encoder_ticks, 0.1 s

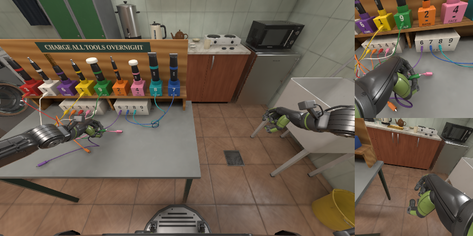R joints -9 127 -23 119 50 0 103, 439 -373 167, 16 43 -89, 96 -26 4, 16, tips 17 25 107, 17 69 108, 7 43 74, -10 40 66, -21 39 59. L joints 67 87 -88 112 51 -30 79, 473 381 69, 21 -40 -89, -92 -40 -4, 0, tips 18 -34 106, 19 -56 108, 6 -43 66, -9 -40 59, -21 -40 53. Torso joints 386. Base. Head 0 46. Camera 101 0 556, 70 0 -72, 0 -100 0
1946,3494,1783,3400,2613,2053,3221,16,17,25,107,17,69,108,7,43,74,-10,40,66,-21,39,59,2805,3037,1052,3319,2629,1711,2947,0,18,-34,106,19,-56,108,6,-43,66,-9,-40,59,-21,-40,53,386,0,0,2048,2048,2570

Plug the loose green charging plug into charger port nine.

1946,3494,1783,3400,2613,2053,3220,16,16,25,106,17,70,108,7,43,74,-10,40,66,-21,40,59,2848,3053,1104,3371,2671,1605,2957,0,19,-45,101,21,-46,103,6,-43,64,-9,-41,56,-21,-40,52,386,0,0,2048,2047,2569
